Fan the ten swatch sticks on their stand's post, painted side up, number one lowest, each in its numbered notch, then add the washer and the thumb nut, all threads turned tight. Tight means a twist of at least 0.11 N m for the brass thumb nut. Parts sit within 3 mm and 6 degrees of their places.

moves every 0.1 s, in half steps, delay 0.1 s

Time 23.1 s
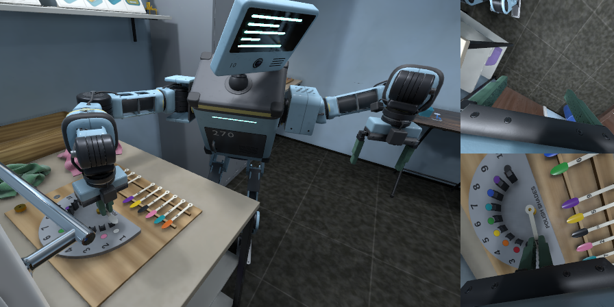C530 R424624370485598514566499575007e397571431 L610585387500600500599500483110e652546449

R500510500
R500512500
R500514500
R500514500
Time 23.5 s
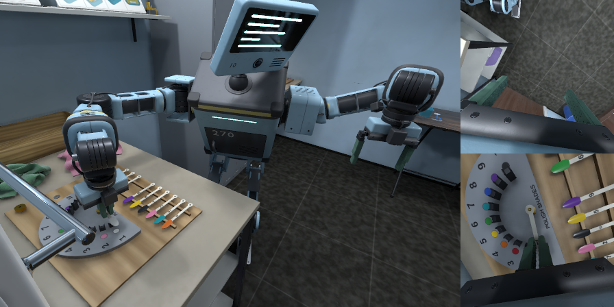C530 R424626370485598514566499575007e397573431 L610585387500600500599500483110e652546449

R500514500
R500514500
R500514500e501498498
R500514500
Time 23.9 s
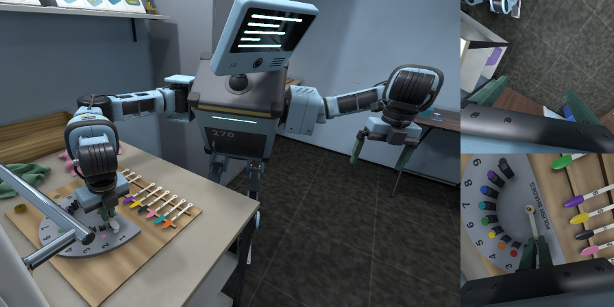C530 R424629370485598514566499575007e397574431 L610585387500600500599500483110e652546449

R500512500
R498512501
R498508501
hold
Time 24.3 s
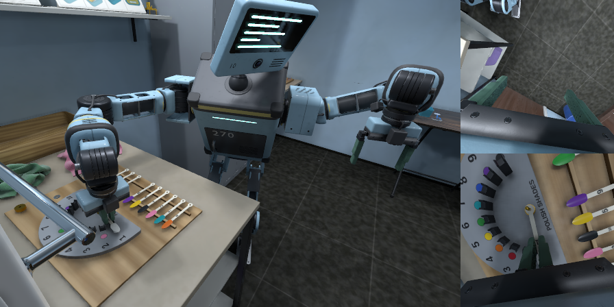C530 R424632370485598514566499575007e397574431 L610585387500600500599500483110e651547449

hold
R500502500500500500510
R500502500500500500506
R500502500
hold
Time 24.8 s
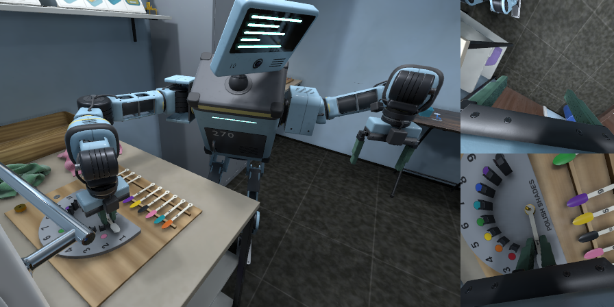C530 R424632370485598514566500575013e397575431 L610585387500600500599500483110e651547449

R500498500
R500492500
R500480500
R502464499500502500500
R510456506500512500500
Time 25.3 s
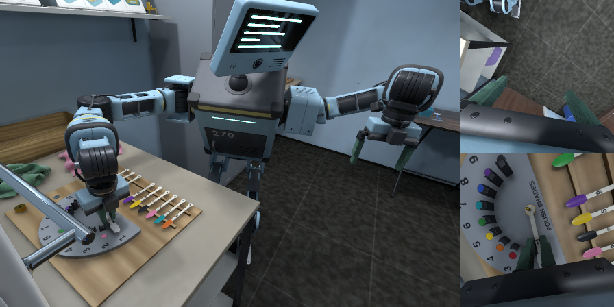C530 R424630370485598514566500575013e397574431 L610585387500600500599500483110e651547449

R523458514500528500500
R541470526500550500509e502472501
R560484537500574500500e504462501
R573494546500590500500e501474504 Le501500502
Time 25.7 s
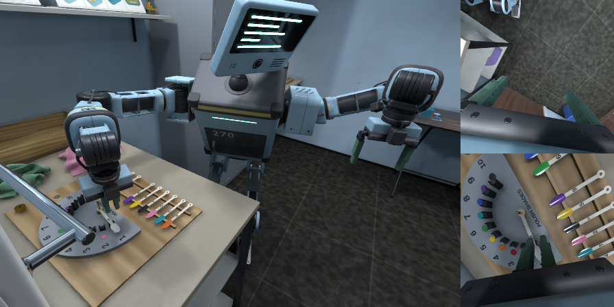C530 R429622373488598517581500559013e397569431 L610585387500600500599500483110e651547449

R576500547500596500500e495488505
R574508548502596499500e490498509
R573518546502594499500e487504512
R568528541502586499500e488508510
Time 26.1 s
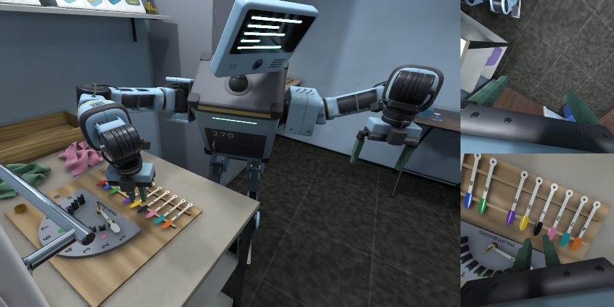C530 R445622383501598521600501494022e397565432 L610585387500600500599500483110e651547449

R549536532499564498500
R528536519499538498500
R512526507499516498500
R504516501500504500500
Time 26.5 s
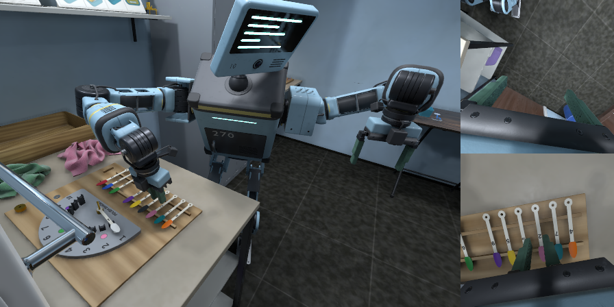C530 R456628390511598518586500449022e395568434 L610585387500600500599500483110e651547449

hold
hold
R500500500
R500504500
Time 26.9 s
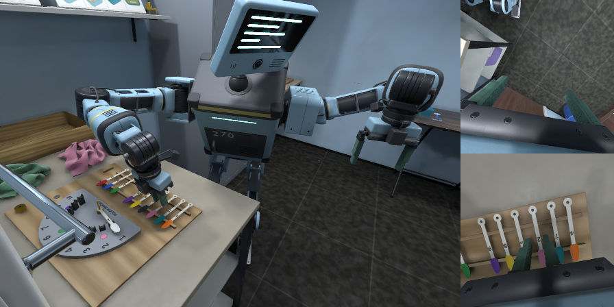C530 R456630390511598518585500447022e395569434 L610585387500600500599500483110e651547449

R502508499500502500500
R502516499
R502522499499502498495
R499520498
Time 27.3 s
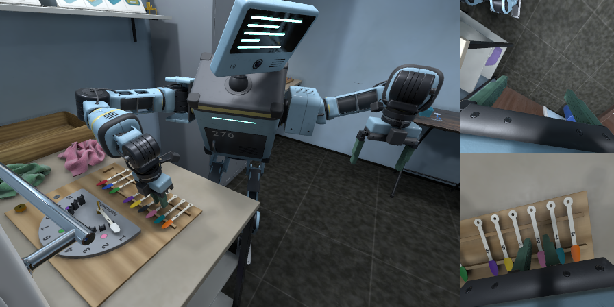C530 R457633390511598518584500446021e395570433 L610585387500600500599500483110e651547449

R499512498500500500500
hold
hold
R500500500500500500483
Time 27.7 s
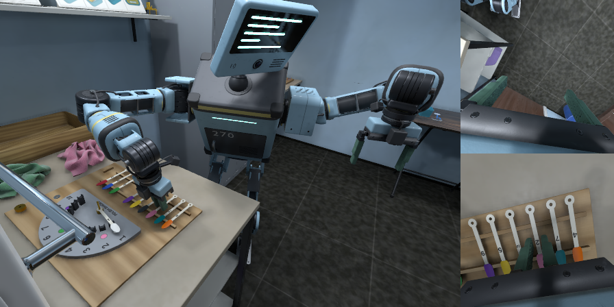C530 R457635390512598518584500446017e395571433 L610585387500600500599500483110e651547449

hold
hold
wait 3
R500496500
R500488500
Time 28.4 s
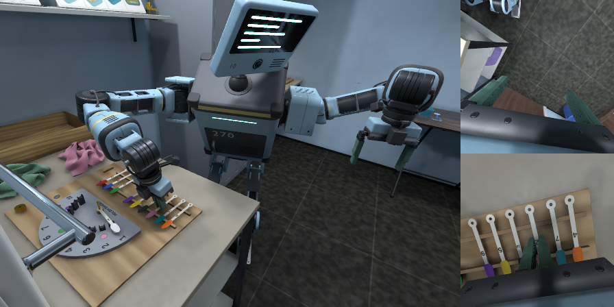C530 R457635390512598518584500446007e395571433 L610585387500600500599500483110e651547449

R498470501
R496456499500496500500
R482446488500484500500e502474501
R464448477500468500500e506474500
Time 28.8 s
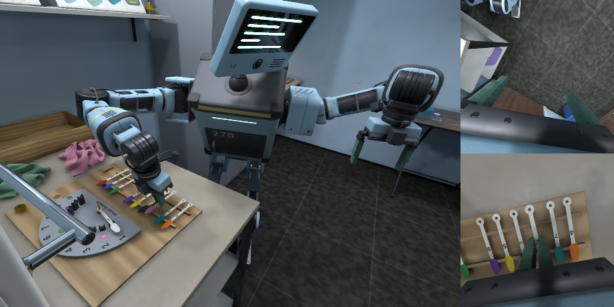C530 R456629390511598518585500447007e394569434 L610585387500600500599500483110e651547449

R437460460500444500500e509484493
R414476445500424500500e511494488
R405494442501418502500e513504486
R406500441501418502500e515506485 Le500504500
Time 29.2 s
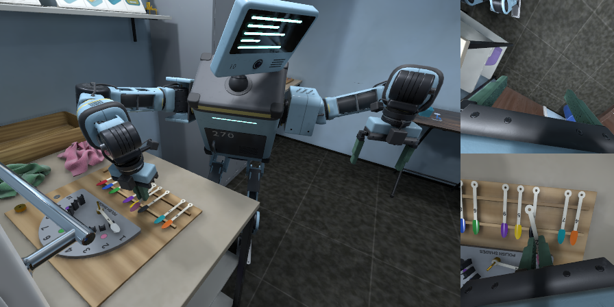C530 R444621381504598521599499483007e396566433 L610585387500600500599500483110e651547449

R414506445500422500500e513508488
R421510450498430501500e511508488
R442512464499450502500e508508492
R470510482499472502500e505502495
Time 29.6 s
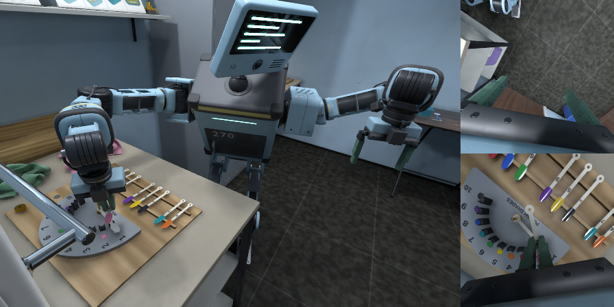C530 R425621370493598520592499539007e399567430 L610585387500600500599500483110e651547449

R487506491499488502500
hold
hold
hold
